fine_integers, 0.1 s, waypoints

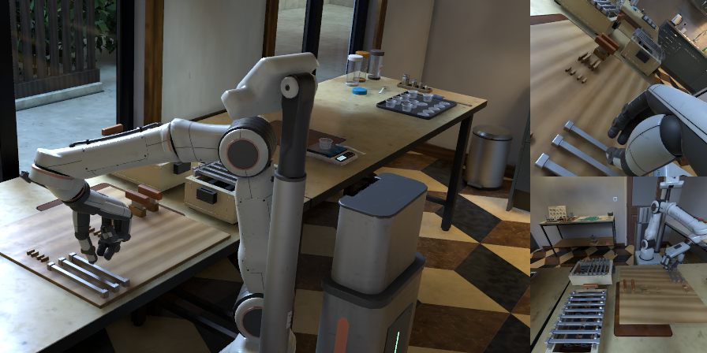R 497 50 61, -1 0 -100, -2 -100 0, 14, tips 21 49 176, 33 84 178, 9 84 178, -14 57 93, -30 56 85. Base. Camera -575 1061 867, 49 -79 -38, -83 -55 8
49688,4994,6121,31375,-346,-91,1386,2133,4893,17641,3339,8395,17810,862,8423,17801,-1380,5712,9331,-3021,5551,8458,0,0,0

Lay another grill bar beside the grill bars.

49747,5032,3440,31324,-336,-52,1398,2149,4883,17641,3338,8401,17809,860,8429,17799,-1385,5718,9282,-2986,5572,8383,2,-4,0
